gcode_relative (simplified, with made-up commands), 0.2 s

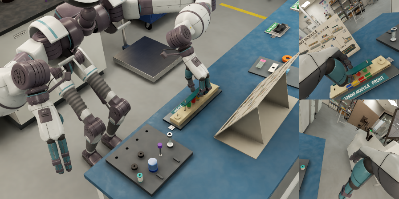R 703 -563 296, 0 1 -100, 86 -50 -1, 119, tips 21 -14 152, 30 130 154, 6 130 155. L 733 96 95, 2 -1 -100, -100 2 -2, 20, tips 22 -38 153, 34 -79 154, 9 -79 154. Base. Camera 1399 -837 1116, -53 51 -68, 74 67 -7

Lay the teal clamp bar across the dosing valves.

T2 G91 G1 X0.6 Y-9.1 Z15.1 A0.0 B0.0 C0.0 S22.3
T2 M100 (thumb) 0.0 2.6 0.4
T2 M100 (index) 0.1 -1.7 0.4
T2 M100 (middle) -0.1 -2.1 0.2
